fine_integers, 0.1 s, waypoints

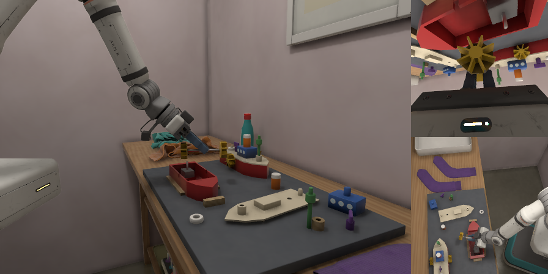R 534 295 130, 71 11 -70, -15 99 0, 11. Camera 612 -436 290, -10 98 -17, 100 9 -2
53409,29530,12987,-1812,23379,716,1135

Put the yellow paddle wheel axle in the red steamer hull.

51358,28590,12056,-3738,23180,1536,0
